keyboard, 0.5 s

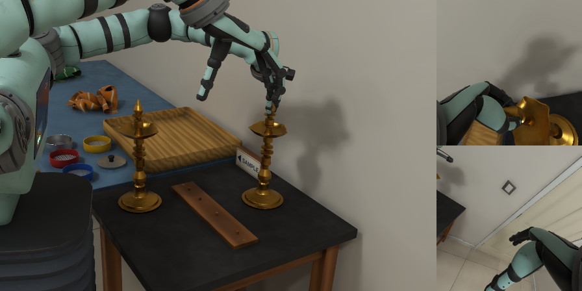R 38 211 663, 0 100 0, 98 0 18, 81, tips 13 -10 103, 18 89 104, 3 90 105. L 157 433 1240, 0 100 0, -38 0 -93, 16, tips 13 -23 104, 18 -51 105, 4 -52 105. Base. Camera 701, 2 40 92, 100 -5 0

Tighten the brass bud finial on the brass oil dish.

L> s1 e27 x16 thumb -1 -2 0 index -1 0 1 middle 0 1 -1
